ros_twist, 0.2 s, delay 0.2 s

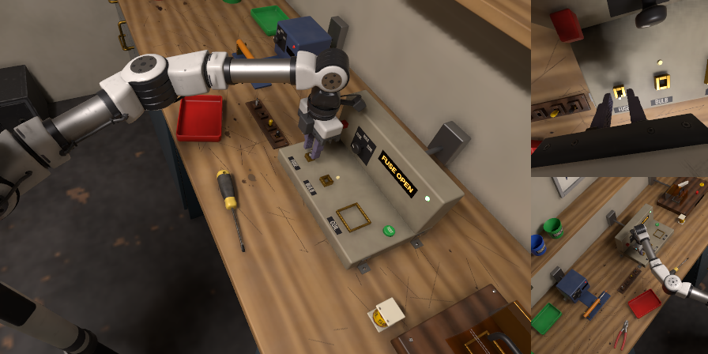R 665 -509 76, -1 -2 -100, -71 -71 2, 26. Camera 94 -543 677, 59 15 -80, 34 -94 8

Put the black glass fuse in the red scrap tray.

twist: {linear: {x: -0.001, y: -0.001, z: 0.000}, angular: {x: 0.00, y: 0.00, z: 0.00}}
gripper: {position: 0.000}
